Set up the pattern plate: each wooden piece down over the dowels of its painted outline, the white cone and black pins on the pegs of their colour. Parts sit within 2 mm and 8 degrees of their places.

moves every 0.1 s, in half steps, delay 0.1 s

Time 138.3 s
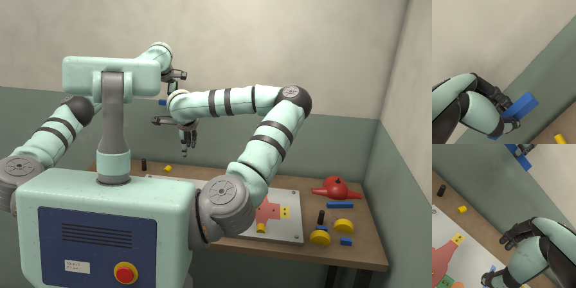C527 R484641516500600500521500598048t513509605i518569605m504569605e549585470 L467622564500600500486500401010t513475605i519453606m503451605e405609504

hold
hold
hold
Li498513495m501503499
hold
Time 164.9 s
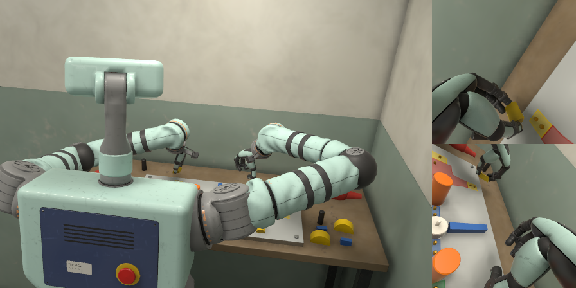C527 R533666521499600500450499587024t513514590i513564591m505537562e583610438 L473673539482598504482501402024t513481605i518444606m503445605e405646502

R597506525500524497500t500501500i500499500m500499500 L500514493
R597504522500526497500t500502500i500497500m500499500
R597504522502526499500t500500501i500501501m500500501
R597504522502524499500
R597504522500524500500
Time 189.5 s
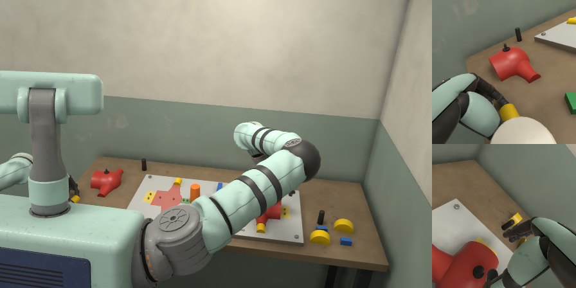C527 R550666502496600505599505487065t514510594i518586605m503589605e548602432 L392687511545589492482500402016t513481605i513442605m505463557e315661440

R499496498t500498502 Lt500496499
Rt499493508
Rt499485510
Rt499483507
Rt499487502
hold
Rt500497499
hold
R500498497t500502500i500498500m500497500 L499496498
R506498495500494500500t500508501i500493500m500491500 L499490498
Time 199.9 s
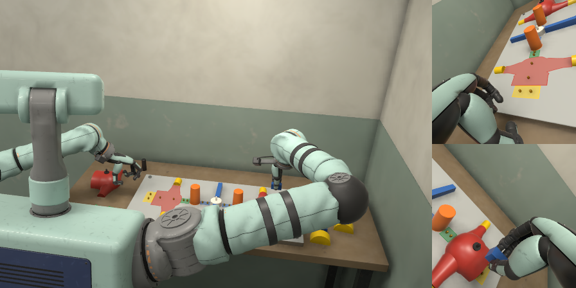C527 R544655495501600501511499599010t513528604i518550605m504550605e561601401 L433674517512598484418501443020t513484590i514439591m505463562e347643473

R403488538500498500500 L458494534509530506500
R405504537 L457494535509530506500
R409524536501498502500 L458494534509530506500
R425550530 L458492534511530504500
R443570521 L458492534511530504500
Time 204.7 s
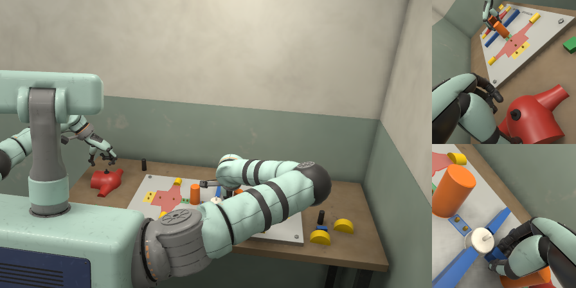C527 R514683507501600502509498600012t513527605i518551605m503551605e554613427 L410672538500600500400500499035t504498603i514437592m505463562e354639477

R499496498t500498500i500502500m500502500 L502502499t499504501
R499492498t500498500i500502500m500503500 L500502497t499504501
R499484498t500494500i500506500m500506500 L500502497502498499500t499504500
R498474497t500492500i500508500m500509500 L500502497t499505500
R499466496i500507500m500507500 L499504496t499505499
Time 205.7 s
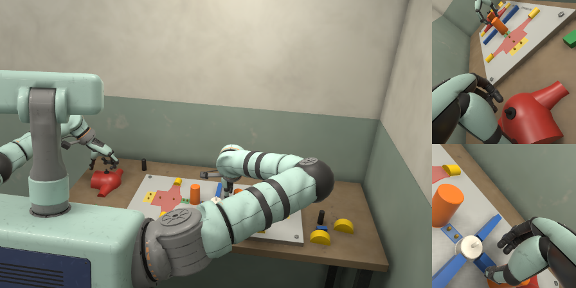C527 R515675507501600502509498600031t513517605i518561605m503561605e554609425 L411677538500600500400500498046t503508603i514437592m505463562e354642476

L500512497
L500508497
L498506497
L498504497
L500500497
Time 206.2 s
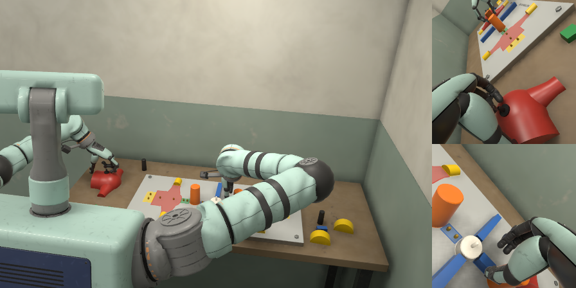C527 R515675507501600502509498600032t513517605i518561605m503561605e554609425 L410680538500600501400500498046t503508603i514437592m505463562e354643476

hold
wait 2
Lt502489501
Lt503481503
Lt504474504
Lt501476502
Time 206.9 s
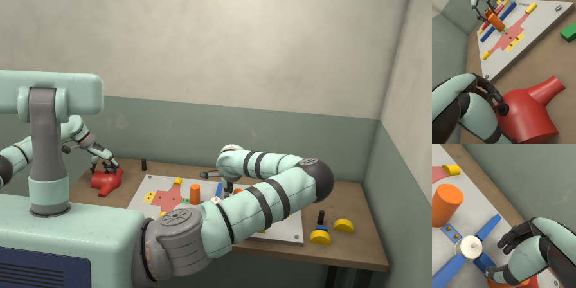C527 R515675507501600502509498600032t513517605i518561605m503561605e554609425 L411680538500600501400500498035t504498604i514437592m505463562e354643476

Lt500482501
R499498498 Lt500486500i500504499
Lt501490501
hold
Lt502489500
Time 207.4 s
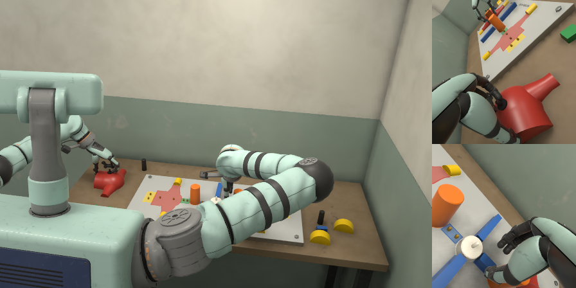C527 R514675507501600502509498600032t513517605i518561605m503561605e554610425 L411680538500600501400500498032t503492606i513433592m505463562e354643476

hold
hold
R500480497500506500500t500496500i500504500m500504500 L499492498
R502464496500512500500t500490500i500510500m500510500 L499480498
R510454493500518500500t500485500i500515500m500515500 L499466496
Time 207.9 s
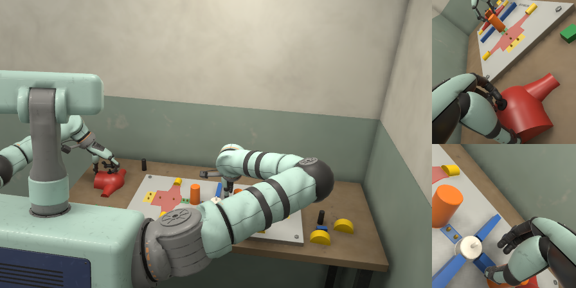C527 R515673507501600502512498599036t513515605i518563605m503564605e554608425 L411679539500600500400500498031t504491606i513432593m505463562e354643476

R518452487500524500500t500485500i500515500m500515500 L504456492
R530458480500530500500 L524452482
R542466476500534500500 L547458472497500500500
R552478473499536498500 L566472465
R557490472499536498500 L580486460497498500500
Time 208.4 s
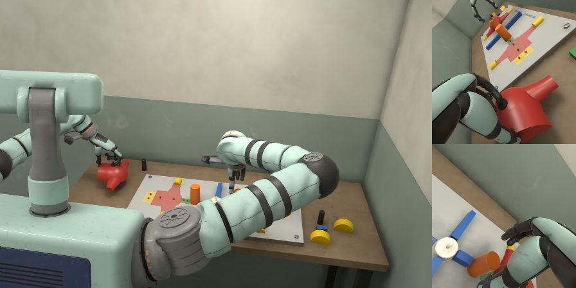C527 R523663503501600501539498592069t513499605i518580605m503580606e556603419 L418669534500600499400500498031t504491606i513432593m505463562e356639477

R555500471500536500500e506492481 L585492456494498499500
R555504471500536500500 L583494454
R554506472500536500500 L582494456496500498500
R553510470500536500500 L582494456496500498500
R551512471499536498500 L583494454496500498500
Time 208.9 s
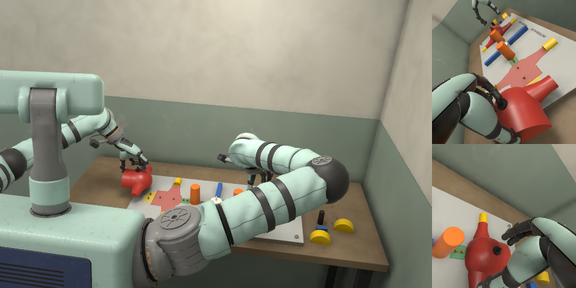C527 R539664495501600501568499573069t513498605i518580605m503580605e558602412 L442668523500600495400500497031t504491606i513432593m505463562e367639479

R551514471497536500500 L580494457496500498500
R551514471500536500500 L568494464497500500500
R549512473500536500500 L553496470497498500500
R549512473499536498500 L531502479
R549512473499536498500 L514506489
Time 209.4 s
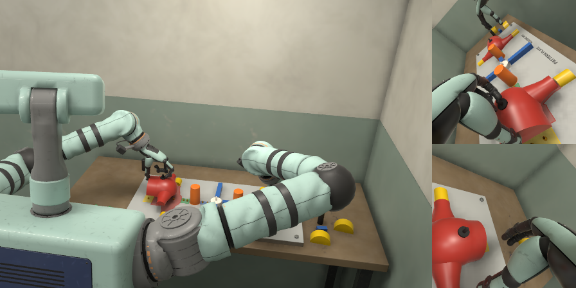C527 R554669488500600500589500545069t513498605i518580605m503580605e559604409 L461668513500600492400499496031t504491606i513432593m505463562e378639479

R549512473500536500500 L504502495
R549514473500536500500
R550514470500536500500
R551512471502536499500
R551512471502538499500
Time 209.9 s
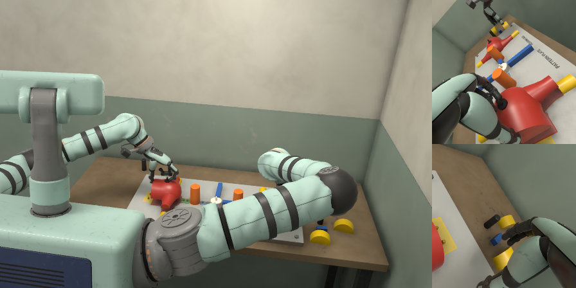C527 R569674480500600500599500511069t513498605i518580605m503580605e560605407 L463669512500600492400500496031t504491606i513432593m505463562e378639479

R549512473499536498500
R540510477499530498500
R531508481500524500500e497500510
R522504486500516500500
R513498490500510497500
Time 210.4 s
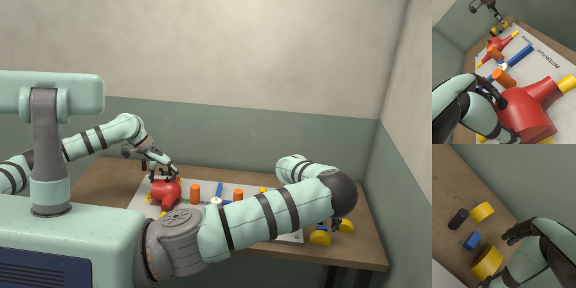C527 R581678475499600500598500482069t513498605i518580605m503580605e560606408 L463669512500600492400500496031t504491606i513432593m505463562e378639479

R504498495
R499496498500502500500
hold
hold
hold
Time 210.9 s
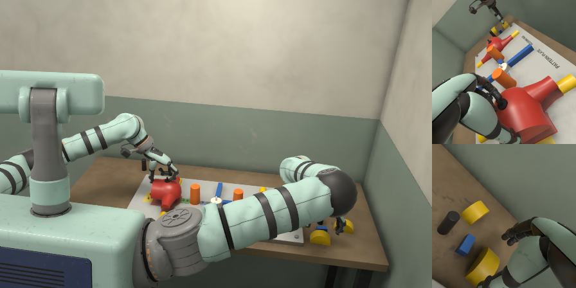C527 R583678474500600500598500479069t513498605i518580605m503580605e560606409 L463669512500600492400500496031t504491606i513432593m505463562e378639479

hold
hold
R496496498
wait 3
L496498498499502498500
R498496497 L494502499500504497500
L496504501500504497500
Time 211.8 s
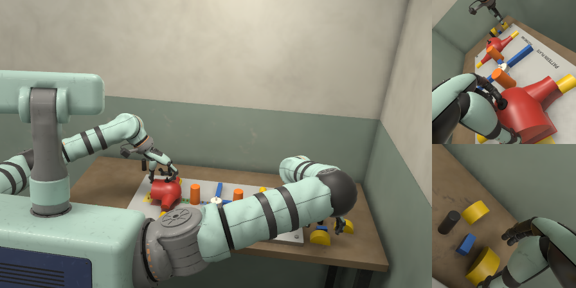C527 R582678474500600500598500479069t513498605i518580605m503580605e560606409 L462670513501600492400501498031t504491606i513432593m505463562e378640479

L497508500
L498510497
L498508497
L498508497
L498506497
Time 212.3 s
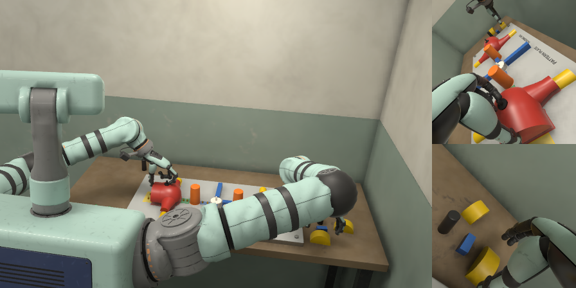C527 R582678474500600500598500479069t513498605i518580605m503580605e560606409 L462673513501600492400501498031t504491606i513432593m505463562e378642478

L498504497
L498504497
L498504497
L499502498
L497500500
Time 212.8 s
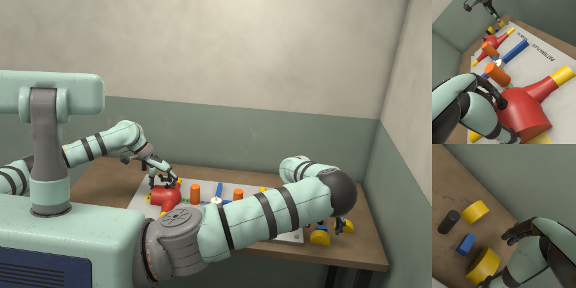C527 R582678474500600500598500479069t513498605i518580605m503580605e560606409 L462675513501600492400501498031t504491606i513432593m505463562e379643478

L496498498
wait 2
Lt498508499i500501500
Lt497511498i500501500
Li500500501
Lt499505499i500499500
Lt501498501i500499500
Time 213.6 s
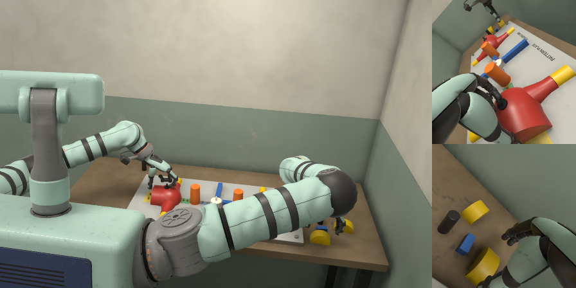C527 R582678474500600500598500479069t513498605i518580605m503580605e560606409 L462675513501600492400501498040t502500604i513432593m505463562e378644478

Lt501496501i500500499
Lt501495501i500501500
hold
hold
Lt497512496
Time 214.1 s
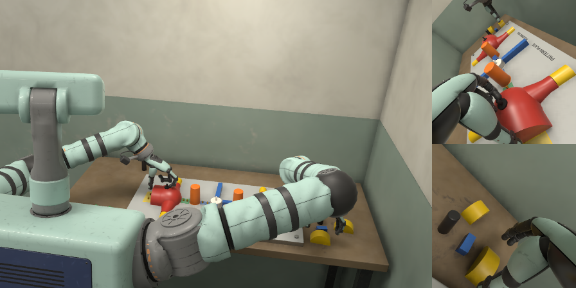C527 R582678474500600500598500479069t513498605i518580605m503580605e560606409 L462676513501600492400501498036t503496605i513431592m505463562e378644478

hold
Lt498511497
Lt499505499
hold
hold
hold
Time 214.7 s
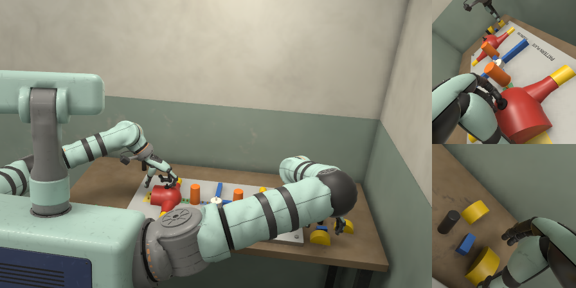C527 R582678474500600500598500479069t513498605i518580605m503580605e560606409 L462676513501600492400501498049t500508602i513431592m505463562e378644478

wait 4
L496498498
hold
hold
R497510500 L496492498
R499524498 L496482498
R499528498 L499466498i500501500
R498526497502498499500 L500456497
R498520497 L498458497
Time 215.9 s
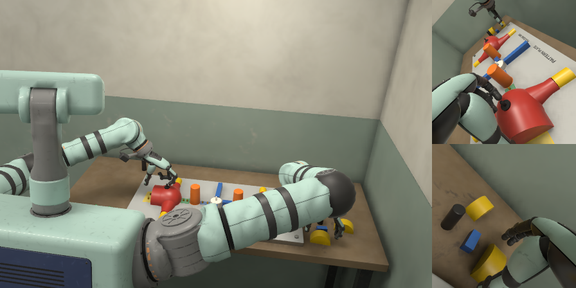C527 R582684474500600500598500479069t513498605i518580605m503580605e560608410 L462671513501600492400501498048t500508602i513432593m505463562e378640479

R498514497 L498468497
R497508500 L498482497
R497502500
R498498497 L497496500
hold
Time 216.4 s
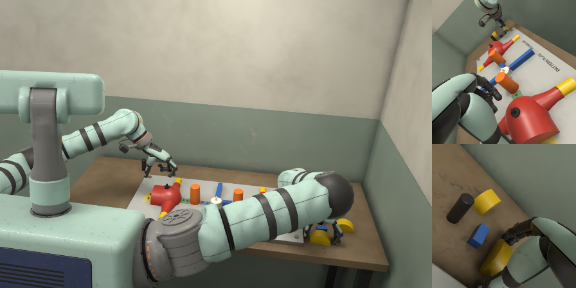C527 R582687474501600500598500480069t513498605i518580605m503580605e560609411 L462666513501600492400501498048t500508602i513432593m505463562e378638479

hold
hold
Rt500503500i500496500m500495500
hold
Ri500496500
Rt500503500i500496500m500495500
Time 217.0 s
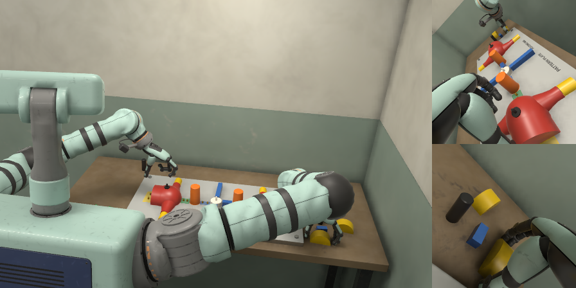C527 R582687474501600500598499480063t513501605i518576605m503576605e560609411 L462666513501600492400501498048t500508602i513432593m505463562e379638479

Ri500496500m500495500
Rt500503500i500496500m500495500
Ri500496500m500495500
Rt500502500i500495500m500495500
Rt499503500m500495500
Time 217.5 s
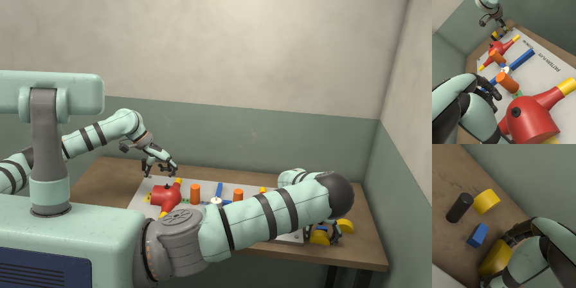C527 R582687474501600500598499480054t513504605i518570605m503570605e560609411 L462666513501600492400501498048t500508602i513432593m505463562e379638479

Rt499499500i500500499m500499500
Rt500506500i500497500m500499500
Rt501513500i500493500m500497499
Rt501518499i500490500m500495499
Rt501516499
Rt501517499i500489499m500493499
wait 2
R499490498 L488490504
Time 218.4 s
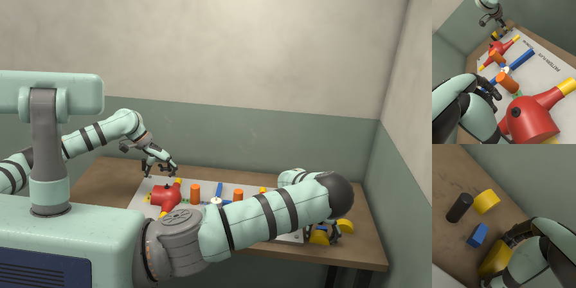C527 R582687474501600500598499480051t513505605i518569606m503569605e560609411 L462666513501600492400501498048t500508602i513432593m505463562e379638479

R499480498 L474480512
R494466499500498500500 L462470519503500500500
R488452501500492500500 L452462526506500501500
R474440505500484500500 L440454533506500501500
R456434511500478500500 L432448536506500501500
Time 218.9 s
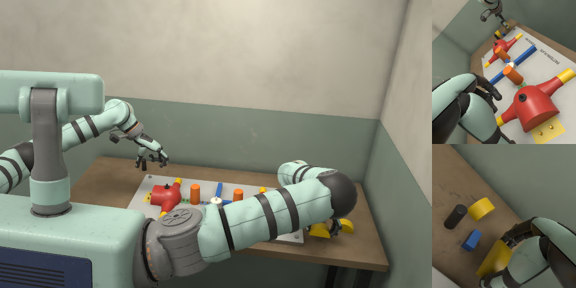C527 R580678475500600500599500486051t513505605i518569606m503569605e560606407 L451658520501600495400501498048t500508602i513432593m505463562e372633480

R434442520500472500500 L429448539
R415456527500466500500 L430448540504500502500
R403472531500464500500 L443454533506500501500
R399482532500466500500e488490534 L453464528506500501500
R399488532498468501500e486490541 L466474518
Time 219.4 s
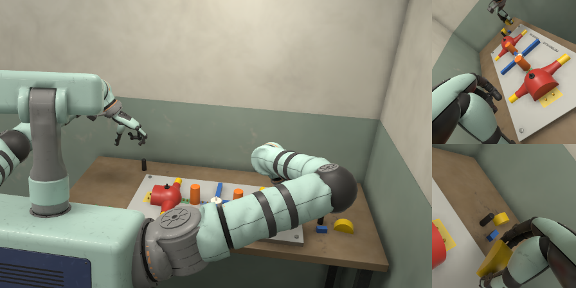C527 R557668482501600501598499517051t513505605i518569606m503569605e559602410 L434645530501600499400501499048t500508602i513432593m505463562e366625480

R399490532500466503500e482496549 L477482510
R397492530501466502500e479496551 L490490503
R397492530500468500500
R400492531500466500500 L498498497
R399492532501466502500
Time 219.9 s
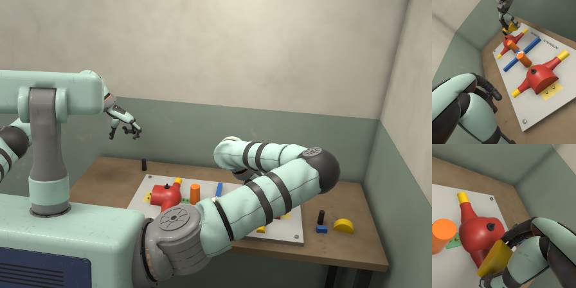C527 R529666491501600500588499548051t513505605i518569606m503569605e553601423 L432643532500600499400500499048t500508602i513432593m505463562e366624480

R397492530501468502500
R397490530501468502500
R399490532500466503500
R400492531500466503500
R400492531501466502500
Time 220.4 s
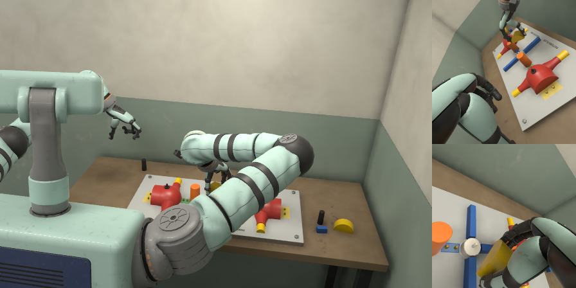C527 R500665501500600500568500573051t513505605i518569606m503569605e542601439 L432643532500600500400500499048t500508602i513432593m505463562e366624480

R400492531503466500500
R400492531501466502500
R399492532501466502500
R399492532501466502500
R400496531501468502500
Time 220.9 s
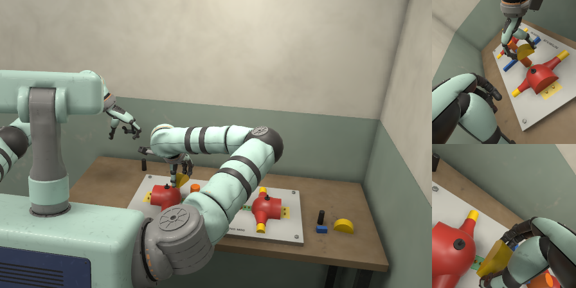C527 R472663510500600500541500591051t513505605i518569606m503569605e527604452 L432643532500600500400500499048t500508602i513432593m505463562e366624480

R405510530501466502500
R411524528503466500500
R434540520503472500500
R461546512502480503500
R484540505502488503500e495532506
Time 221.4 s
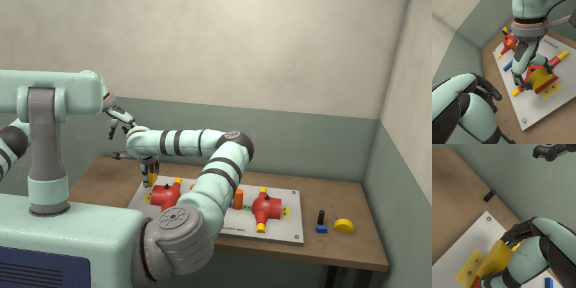C527 R451672516500600500514500599051t513505605i518569606m503569605e515614460 L431643532500600499400500499048t500508602i513432593m505463562e366624480

R499528498501494502500
R503512498
hold
hold
hold
hold
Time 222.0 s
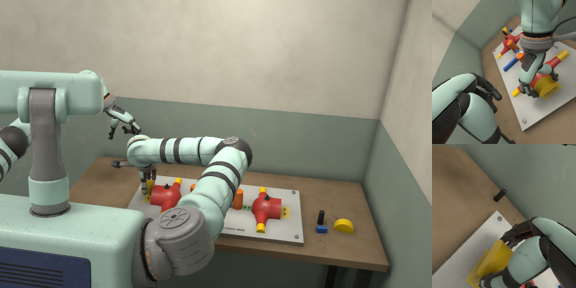C527 R451676517499600500512500599051t513505605i518569606m503569605e515616460 L431643532500600499400500499048t500508602i513432593m505463562e366624480

R502498499 L502496496
R504498499
R503498498 L502496496
hold
L500498497
hold
R500504497
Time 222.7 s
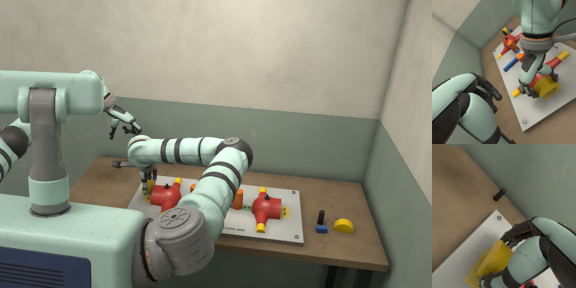C527 R451676517499600500512500599051t513505605i518569606m503569605e515616460 L432643532500600500400500499048t500508602i513432593m505463562e366624480

R501514494501498502500
R501518492
R502518493501500502500
R502514496
R500510497
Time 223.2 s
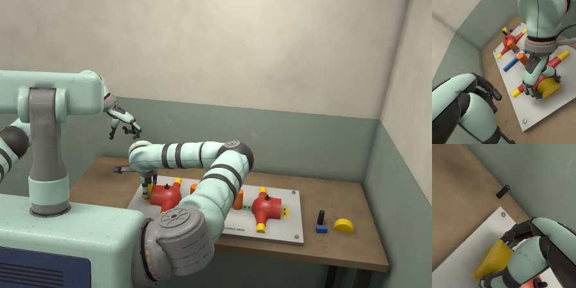C527 R452681516498600501511499599051t513505605i518569606m503569605e516619460 L432643532500600499400500499048t500508602i513432593m505463562e366624480

R500508497
R500506497
R500502497
Rt502517499i498489499
hold
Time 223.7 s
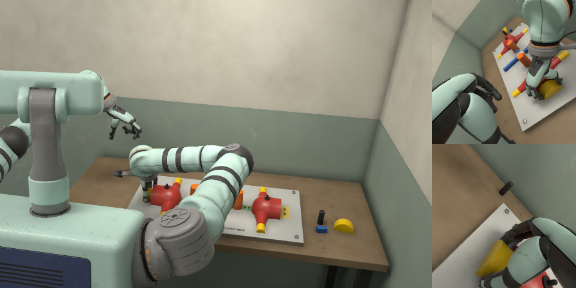C527 R452683516498600501511499599051t513505605i518569606m503569605e516621460 L432643532500600499400500499048t500508602i513432593m505463562e366624480

hold
Rt500509500i500494500m500497500
Rt499500500i501500500m501500500
Rt499499500i501501500m500501500
Rt499499500i501501500m500502500
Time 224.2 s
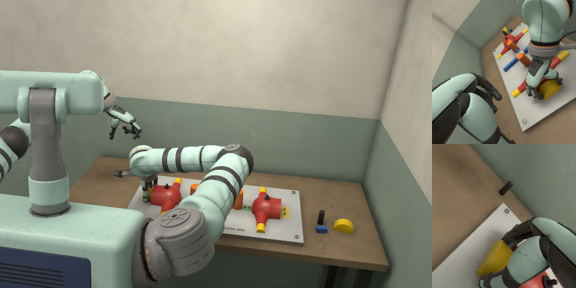C527 R452683516498600501511499599053t514504605i517570606m503569606e516621460 L432643532500600499400500499048t500508602i513432593m505463562e366624480

Rt500498500i500502500m500502500
Rt500497500i500503500m500503500
Rt500491500i500511500m500511500
Rt499493500
Rt499497499
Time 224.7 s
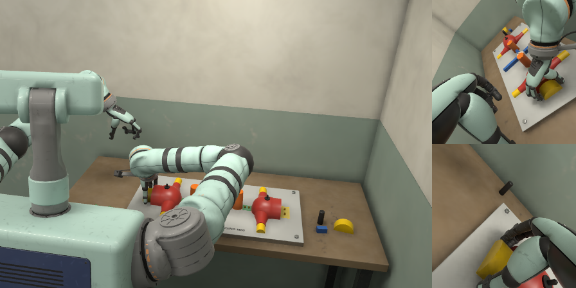C527 R452683516498600501511499599071t513495605i518580606m503579606e516621460 L432643532500600499400500499048t500508602i513432593m505463562e366624480

Rm500503499
hold
hold
R500492500
R500488500
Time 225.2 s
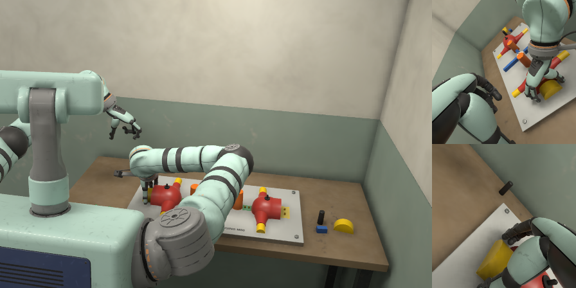C527 R452683516498600501511499599073t513496604i518582606m503582605e516620460 L432643532500600499400500499048t500508602i513432593m505463562e366624480

R500476497
R500462497
R492464493500494500500
R478476487500482500500
R465486484500474500500
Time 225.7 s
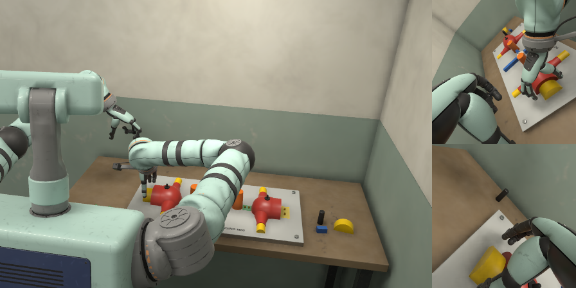C527 R449676515498600501505499600073t513496604i518582606m503582605e516617460 L432643532500600500400500499048t500508602i513432593m505463562e366624480

R458496481500470500500
R454500479500466500500
R453500478500466500500
R453500478500468500500
R453500478500468500500
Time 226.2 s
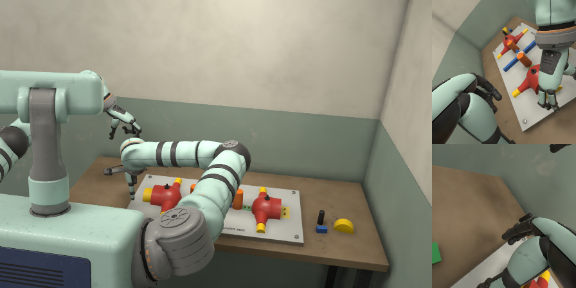C527 R437676510498600500474499597073t513496604i518582606m503582605e513619461 L432643532500600499400500499048t500508602i513432593m505463562e366624480

R453502478500466500500
R453502478500466500500
R454500479500466500500e479506506
R453500478500466500500
R455500477500468500500
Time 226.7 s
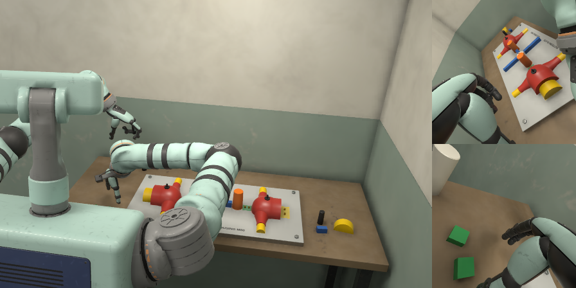C527 R423678504499600500444500583073t513496604i518582606m503582605e507621463 L432643532500600500400500499048t500508602i513432593m505463562e366624480

R455500477500468500500
R458500481500470500500
R466500485500476500500
R475498487501482502500
R484498489501486502500
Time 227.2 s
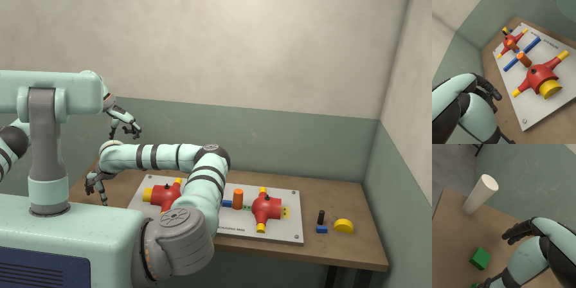C527 R413678500500600500425500566073t513496604i518582606m503582605e501624464 L432643532500600499400500499048t500508602i513432593m505463562e366624480

R492498493
R496496495500498500500
R500496497
hold
hold
R502510496t500506500i500497499m500494500
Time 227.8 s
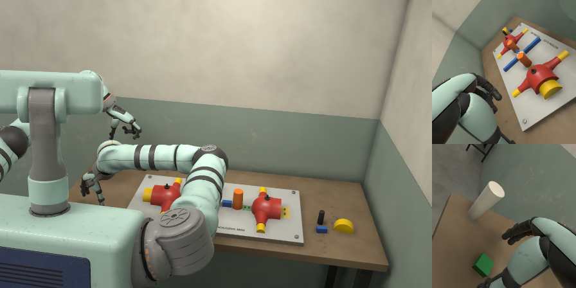C527 R412678499500600500422500563073t513496604i518582606m503582605e501624464 L432643532500600499400500499048t500508602i513432593m505463562e366624480

R502524496
R500526497t500506500i500496499m500494500
R500524497t500506500i500494500m500495500
R502520496t500506500i500493500m500495500
R502516496t500506500i500493500m500495500
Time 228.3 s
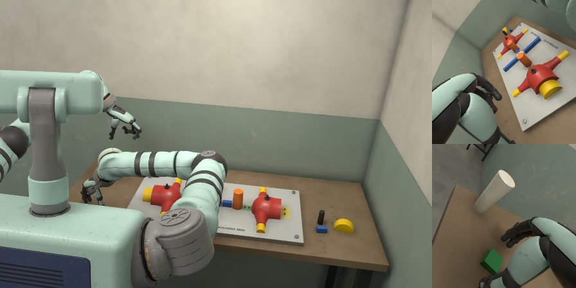C527 R412686499500600500423500563055t513505604i518574605m503573605e500629464 L432643532500600499400500499048t500508602i513432593m505463562e366624480

R500508497t500505500i500494500m500495500
R500504497t500505500i500494500m500495500
Rt500505500i500495500m500495500
Rt500504500i500495500m500495500
Rt500504500i500495500m500495500
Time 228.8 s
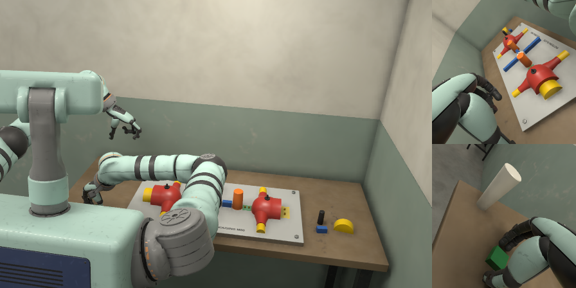C527 R412687499500600500423500563040t513513604i518565605m503566605e500630464 L432643532500600499400500499048t500508602i513432593m505463562e366624480

Rt500504500i500496500m500496500
Rt500504500i500496500m500496500
Rt500504500i500496500m500496500
Rt500504500i500496500m500496500
Rt500504500i500496500m500496500
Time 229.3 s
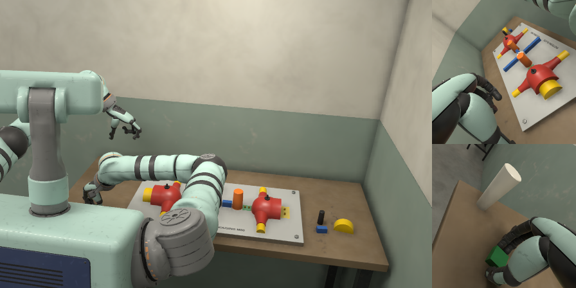C527 R412687499500600500423500563028t513518604i517558605m503559605e500630464 L432643532500600499400500499048t500508602i513432593m505463562e366624480

Rt500504500i500496500m500496500
Rt500504500i500496500m500496500
Rt500501500i500496500m500496500
Ri501500500m500501500
Rt500507498i500498499m500500499
